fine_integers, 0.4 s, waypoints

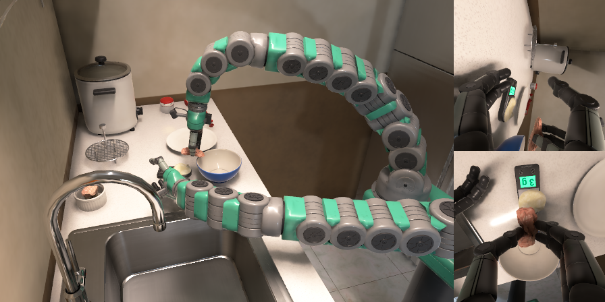R 680 -518 106, 11 -5 -99, -43 -90 0, 16, tips 0 -17 145, 12 16 146, -12 17 146. L 817 -476 74, 27 -94 -20, 6 -20 98, 60, tips 0 39 146, 12 -38 147, -12 -38 147. Camera 962 426 718, -33 -78 -53, -92 39 1
68022,-51752,10627,30308,-6924,1847,1579,0,-1662,14483,1151,1597,14557,-1152,1657,14644,81659,-47622,7399,17627,2497,2026,6003,0,3919,14582,1151,-3757,14687,-1151,-3830,14688

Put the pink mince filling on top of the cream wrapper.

71891,-54069,6586,30057,-6940,3109,5,0,-1270,14384,1152,1300,14557,-1151,1136,14547,81675,-47557,7402,17627,2485,2015,6072,0,3938,14583,1152,-3779,14691,-1151,-3848,14685
